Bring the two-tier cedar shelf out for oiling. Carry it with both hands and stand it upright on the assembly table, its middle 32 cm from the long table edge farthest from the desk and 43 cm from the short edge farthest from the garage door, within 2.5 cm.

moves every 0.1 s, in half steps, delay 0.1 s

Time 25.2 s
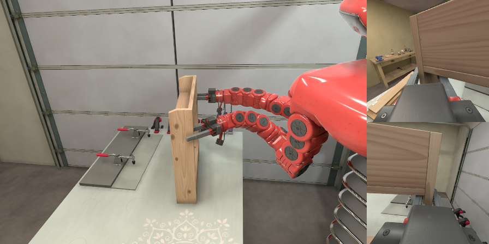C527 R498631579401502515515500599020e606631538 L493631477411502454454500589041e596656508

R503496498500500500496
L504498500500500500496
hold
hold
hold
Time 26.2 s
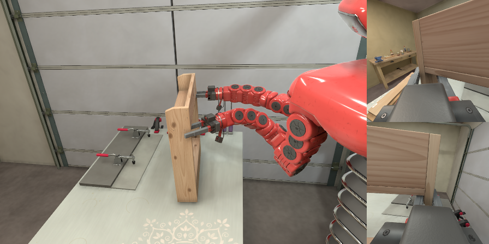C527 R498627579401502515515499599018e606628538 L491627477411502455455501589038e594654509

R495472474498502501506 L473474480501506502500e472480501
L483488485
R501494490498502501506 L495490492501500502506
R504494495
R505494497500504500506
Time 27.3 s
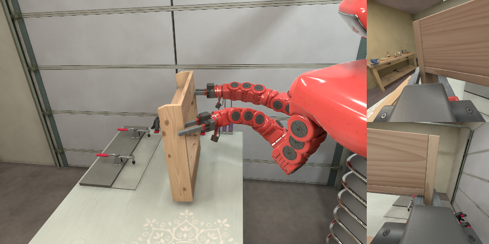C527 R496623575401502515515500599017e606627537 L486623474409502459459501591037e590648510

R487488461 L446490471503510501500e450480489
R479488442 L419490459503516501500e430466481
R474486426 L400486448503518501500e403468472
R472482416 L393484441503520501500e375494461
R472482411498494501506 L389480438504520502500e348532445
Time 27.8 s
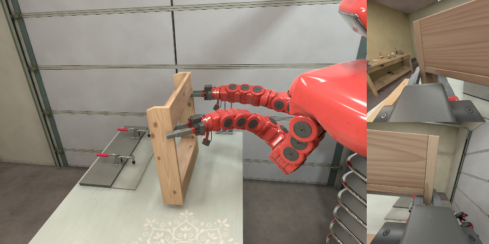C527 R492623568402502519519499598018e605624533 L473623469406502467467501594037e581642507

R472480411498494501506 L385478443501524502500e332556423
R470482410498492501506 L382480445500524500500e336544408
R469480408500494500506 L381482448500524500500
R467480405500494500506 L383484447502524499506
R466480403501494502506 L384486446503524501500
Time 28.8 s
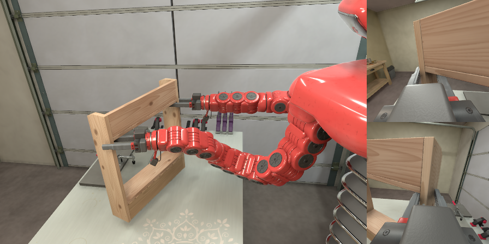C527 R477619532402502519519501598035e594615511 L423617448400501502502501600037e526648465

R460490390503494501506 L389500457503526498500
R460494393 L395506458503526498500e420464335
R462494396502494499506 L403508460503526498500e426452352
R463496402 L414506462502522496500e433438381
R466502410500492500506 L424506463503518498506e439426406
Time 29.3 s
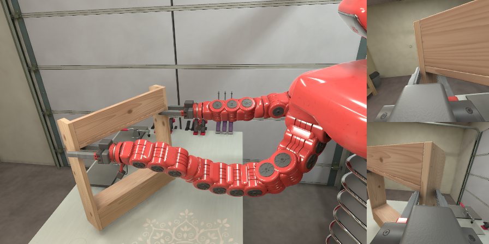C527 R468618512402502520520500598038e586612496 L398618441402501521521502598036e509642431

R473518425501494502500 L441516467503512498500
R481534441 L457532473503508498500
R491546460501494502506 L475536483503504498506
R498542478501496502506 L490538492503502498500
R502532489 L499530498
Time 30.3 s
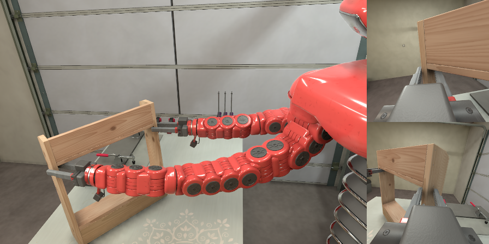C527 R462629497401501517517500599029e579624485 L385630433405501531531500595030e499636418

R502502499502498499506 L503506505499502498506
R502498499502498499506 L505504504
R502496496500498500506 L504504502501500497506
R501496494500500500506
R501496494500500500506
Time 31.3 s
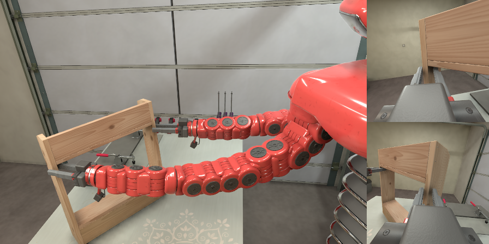C527 R462631498401501516516500599022e580626485 L384630434405501531531501595027e499636419

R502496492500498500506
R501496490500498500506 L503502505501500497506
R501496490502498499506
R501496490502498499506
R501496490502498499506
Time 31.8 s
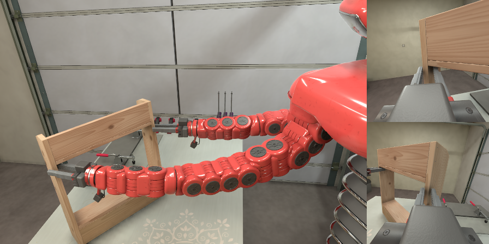C527 R462631498401502517517500599016e580625485 L384630434405501531531500595026e499636418

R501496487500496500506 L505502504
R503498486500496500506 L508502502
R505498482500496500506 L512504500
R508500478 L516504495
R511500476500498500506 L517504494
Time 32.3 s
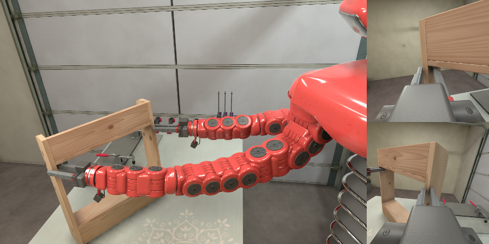C527 R462631498401502517517500599011e580625485 L385630433405501531531500595026e499636418

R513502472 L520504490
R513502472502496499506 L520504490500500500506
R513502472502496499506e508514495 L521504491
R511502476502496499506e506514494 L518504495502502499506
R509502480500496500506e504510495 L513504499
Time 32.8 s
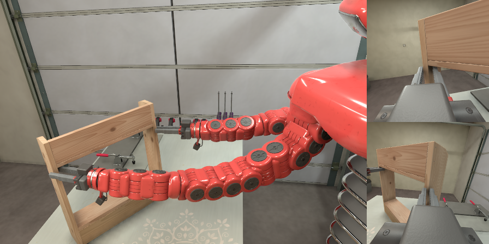C527 R465632495401502517517500599008e583625485 L387631430405501530530501595024e501640417

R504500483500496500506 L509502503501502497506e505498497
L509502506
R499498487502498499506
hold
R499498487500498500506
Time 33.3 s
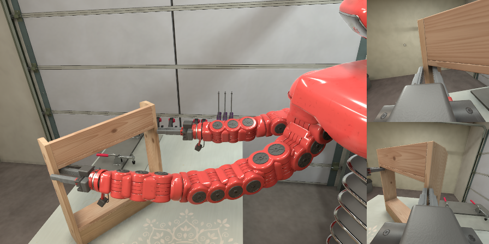C527 R466632494401501517517500599004e584626485 L388631429405501530530500595023e502641416

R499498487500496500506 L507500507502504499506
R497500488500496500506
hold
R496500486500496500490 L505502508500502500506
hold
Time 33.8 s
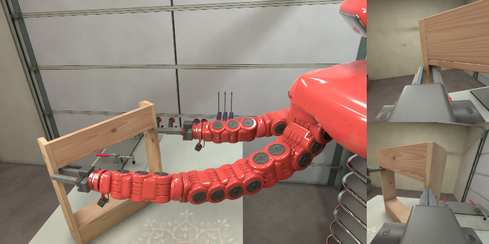C527 R466632493401501517517500599000e584626485 L389631429405501530530500595022e502641415

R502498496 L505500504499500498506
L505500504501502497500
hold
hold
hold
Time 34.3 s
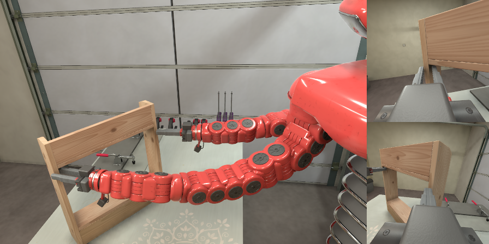C527 R466633492401501516516500599000e584627485 L389631429405501531531500595021e502641415

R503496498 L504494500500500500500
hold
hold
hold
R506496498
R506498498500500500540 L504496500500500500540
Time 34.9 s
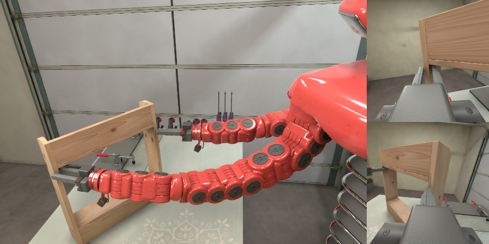C527 R466632492401501516516500599000e584626485 L389631429405502531531500595021e502641415

R509498499500500500540 L504496500500500500540
R514498496500500500540 L504496500500500500540
R526500495500500500540 L514498496501500502540
R538502492500500500540 L525500491501500502535
R548504490500500500540 L550504482
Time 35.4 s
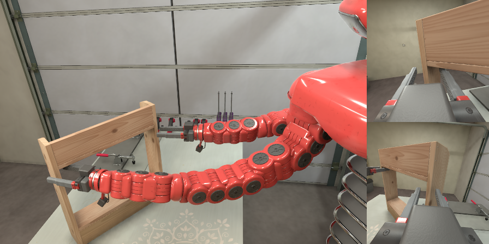C527 R468633492401501516516500599047e585626485 L389631429405501531531501595061e503641415

R555504489500500500526 L576508475
R550508489 L598510468
R540504491 L608512464500500500500
R527502494 L596510469
Re513538501 L576508475e537536488
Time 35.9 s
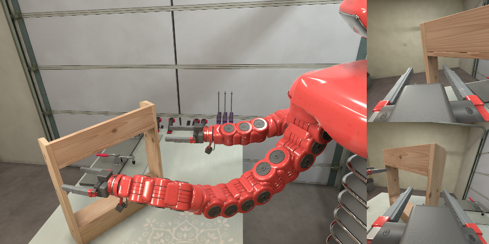C527 R477634490401501516516500599080e594626487 L406634424405502530530500595080e513654414

L549508483e530526491
L525500491
R503496501
hold
L503496498
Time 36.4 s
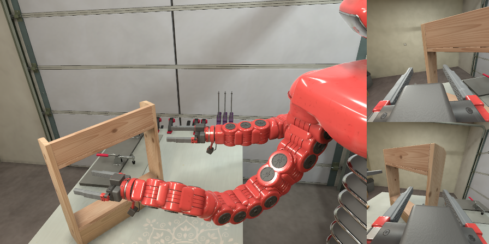C527 R478634490401502516516500599080e595630487 L413635421405501531531500595080e519660412

R503496498
hold
hold
R502496499
R500496500 L502496496
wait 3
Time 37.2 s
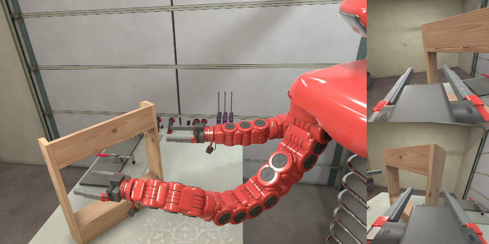C527 R478634491401501516516500599080e595630487 L413635421405501531531500595080e519660412

hold
hold
hold
hold
hold
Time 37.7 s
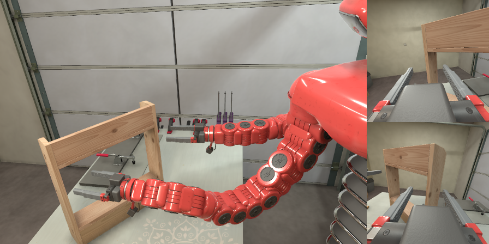C527 R478634491401501516516500599080e595630487 L413635421405501531531500595080e519660412

hold
hold
hold
hold
hold
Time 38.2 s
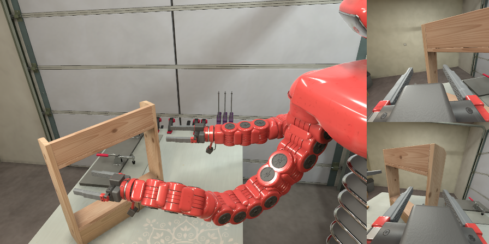C527 R478634490401501516516500599080e595630487 L413635421405501531531500595080e519660412

done
